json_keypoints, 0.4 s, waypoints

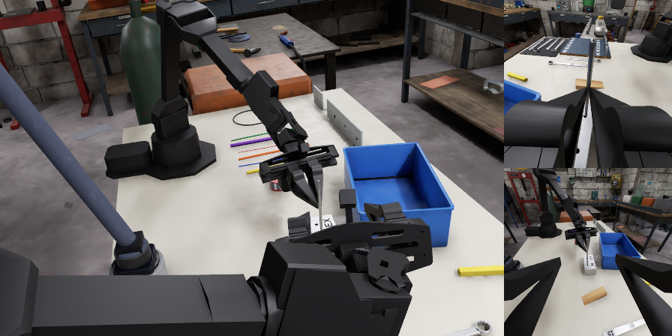R 315 -228 253, 13 95 -28, 99 -11 7, 66. L 338 -3 119, 15 -90 -41, -99 -16 -1, 4. Camera 197 -656 584, 5 87 -50, 99 -12 -11
{"right": {"points": [299.5, -342.1, 286.1, 272.0, -223.0, 249.8, 357.2, -232.6, 255.5]}, "left": {"points": [320.1, 104.7, 168.4, 326.1, -4.9, 118.6, 349.4, -1.2, 118.8]}}

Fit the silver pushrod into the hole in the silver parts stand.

{"right": {"points": [299.5, -341.8, 286.3, 272.0, -222.7, 250.0, 357.2, -232.3, 255.6]}, "left": {"points": [320.5, 104.5, 157.7, 328.8, -5.1, 108.5, 348.5, -1.8, 108.6]}}
